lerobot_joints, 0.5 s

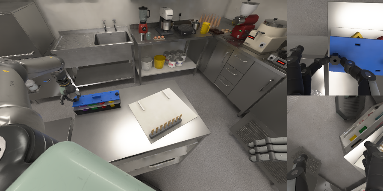R joints -17 129 29 136 -65 29 68, 377 -304 367, 0 0 -100, 0 100 0, 126, tips 0 -75 145, 23 74 147, 0 74 147, -23 74 147. L joints 95 72 -131 52 -62 21 -157, 404 735 111, -3 2 -100, 61 -79 -4, 21, tips 0 20 145, 23 -78 146, 0 -19 146, -23 -78 145. Torso joints 927. Base. Head 25 47. Camera 125 35 753, 61 29 -74, 43 -90 0
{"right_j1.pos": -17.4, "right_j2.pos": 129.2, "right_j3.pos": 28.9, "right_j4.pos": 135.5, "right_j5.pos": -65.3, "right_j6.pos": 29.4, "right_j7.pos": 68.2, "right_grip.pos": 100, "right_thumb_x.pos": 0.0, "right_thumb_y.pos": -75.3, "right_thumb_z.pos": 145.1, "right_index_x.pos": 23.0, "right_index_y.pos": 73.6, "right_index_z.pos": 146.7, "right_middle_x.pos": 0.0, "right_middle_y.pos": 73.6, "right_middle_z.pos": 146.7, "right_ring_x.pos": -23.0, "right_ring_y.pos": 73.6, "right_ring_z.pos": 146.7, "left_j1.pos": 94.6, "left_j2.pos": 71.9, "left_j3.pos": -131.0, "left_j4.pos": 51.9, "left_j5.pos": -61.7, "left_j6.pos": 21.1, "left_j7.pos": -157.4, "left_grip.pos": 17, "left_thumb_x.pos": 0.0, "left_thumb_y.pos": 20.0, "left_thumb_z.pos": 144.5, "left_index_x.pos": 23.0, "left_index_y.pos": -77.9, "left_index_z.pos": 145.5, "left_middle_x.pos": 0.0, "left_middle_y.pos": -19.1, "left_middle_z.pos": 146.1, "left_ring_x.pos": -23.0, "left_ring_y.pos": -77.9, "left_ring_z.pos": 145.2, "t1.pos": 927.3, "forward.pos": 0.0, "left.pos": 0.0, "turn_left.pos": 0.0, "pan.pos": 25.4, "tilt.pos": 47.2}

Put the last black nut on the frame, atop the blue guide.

{"right_j1.pos": -17.4, "right_j2.pos": 129.2, "right_j3.pos": 29.0, "right_j4.pos": 135.5, "right_j5.pos": -65.3, "right_j6.pos": 29.4, "right_j7.pos": 68.2, "right_grip.pos": 100, "right_thumb_x.pos": 0.0, "right_thumb_y.pos": -75.3, "right_thumb_z.pos": 145.1, "right_index_x.pos": 23.0, "right_index_y.pos": 73.6, "right_index_z.pos": 146.8, "right_middle_x.pos": 0.0, "right_middle_y.pos": 73.6, "right_middle_z.pos": 146.8, "right_ring_x.pos": -23.0, "right_ring_y.pos": 73.6, "right_ring_z.pos": 146.8, "left_j1.pos": 92.9, "left_j2.pos": 71.4, "left_j3.pos": -129.5, "left_j4.pos": 49.7, "left_j5.pos": -61.8, "left_j6.pos": 23.0, "left_j7.pos": -152.3, "left_grip.pos": 19, "left_thumb_x.pos": 0.0, "left_thumb_y.pos": 21.1, "left_thumb_z.pos": 144.5, "left_index_x.pos": 23.0, "left_index_y.pos": -78.4, "left_index_z.pos": 144.8, "left_middle_x.pos": 0.0, "left_middle_y.pos": -20.2, "left_middle_z.pos": 146.1, "left_ring_x.pos": -23.0, "left_ring_y.pos": -77.8, "left_ring_z.pos": 145.3, "t1.pos": 927.2, "forward.pos": 0.1, "left.pos": -0.1, "turn_left.pos": 0.0, "pan.pos": 25.3, "tilt.pos": 47.2}
